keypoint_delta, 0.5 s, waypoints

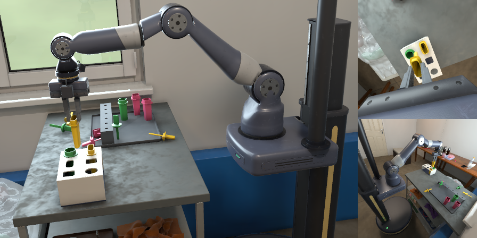R -348 457 1220, 0 100 0, 100 0 5, 20. Base. Camera 683, -2 36 93, 100 4 0

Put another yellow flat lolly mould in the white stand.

R483522445508499495489499503 B500500500
